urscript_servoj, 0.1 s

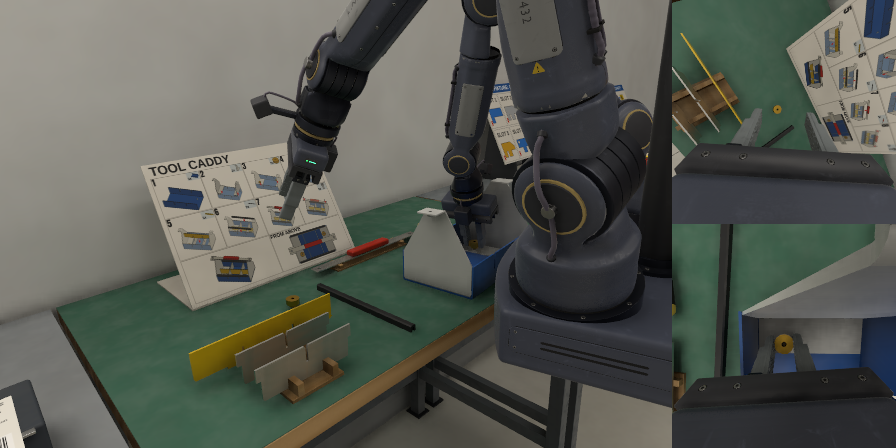R joints -52 57 -50 133 6 16 -77, 308 -222 877, -3 -34 -94, -100 9 0, 23. L joints -15 12 -10 118 -44 29 -101, 480 221 1069, 50 2 -87, 59 -74 32, 58. Torso joints 575. Base. Camera -2 778 1253, 55 -78 -30, -83 -55 -6
servoj([-0.9040, 0.9956, -0.8713, 2.3150, 0.1134, 0.2857, -1.3432]) # right
rq_move(201) # right
servoj([-0.2590, 0.2031, -0.1684, 2.0530, -0.7751, 0.4975, -1.7658]) # left
rq_move(121) # left
set_torso([0.575])
set_base([0.000, 0.000, 0.0000])

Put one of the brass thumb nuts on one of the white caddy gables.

servoj([-0.9005, 0.9986, -0.8678, 2.3152, 0.1111, 0.2794, -1.3472]) # right
rq_move(166) # right
servoj([-0.2600, 0.2031, -0.1681, 2.0519, -0.7754, 0.5004, -1.7654]) # left
set_base([0.000, 0.000, 0.0003])
